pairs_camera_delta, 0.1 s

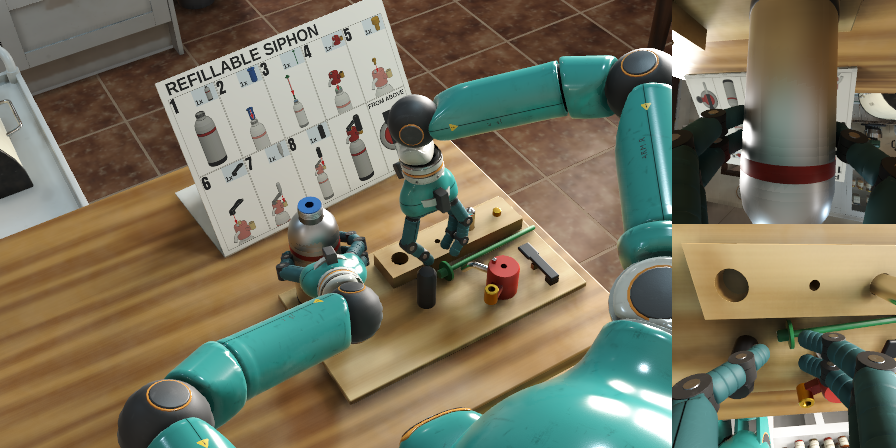R 156 40 1364, 21 77 61, 84 -46 29, 24, tips 0 -21 146, 12 20 146, -12 20 146. L -25 39 1314, -20 -29 94, -96 23 -13, 64, tips 0 45 145, 12 -36 147, -12 -36 146. Base. Camera 1916, -6 -70 -71

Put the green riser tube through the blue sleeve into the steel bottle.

R: position x=+0 y=+1 z=+2 rotation rx=+0.1 ry=-0.2 rz=-0.2 grip=-1 thumb thumb_x=+0 thumb_y=+1 thumb_z=+0 index index_x=+0 index_y=-1 index_z=+0 middle middle_x=+0 middle_y=-1 middle_z=+0 | L: position x=+0 y=+0 z=+0 rotation rx=+0.1 ry=+0.1 rz=-0.1 grip=-14 thumb thumb_x=+0 thumb_y=-38 thumb_z=-9 index index_x=+0 index_y=+32 index_z=-9 middle middle_x=+0 middle_y=+32 middle_z=-9 | base forward=+0 left=+0 turn_left=+0.0
